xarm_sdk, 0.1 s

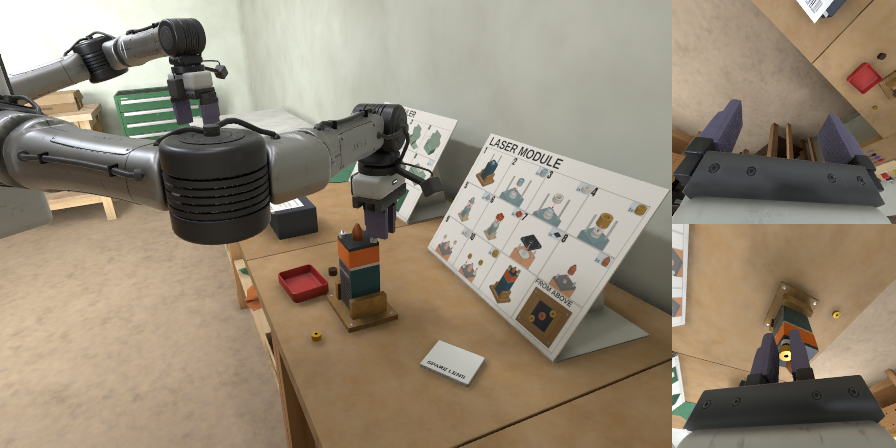R 442 -575 181, 1 0 -100, -99 -11 -1, 17. L 441 -81 330, 0 0 -100, 0 -100 0, 94. Base. Camera -128 -963 495, 69 60 -40, 63 -77 -6
right.set_servo_cartesian([441.6, -574.8, 181.0, -179.6, -0.1, -83.6])
right.set_gripper_position(152)
left.set_servo_cartesian([441.1, -80.8, 330.3, 180.0, 0.0, 0.0])
left.set_gripper_position(850)
base.move(0.0, 0.0, 0.0)

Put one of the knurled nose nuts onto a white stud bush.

right.set_servo_cartesian([434.0, -573.0, 180.0, -179.6, -0.1, -113.6])
right.set_gripper_position(97)
left.set_servo_cartesian([441.3, -80.4, 330.4, 180.0, 0.0, 0.0])
base.move(0.1, 0.1, 0.0)
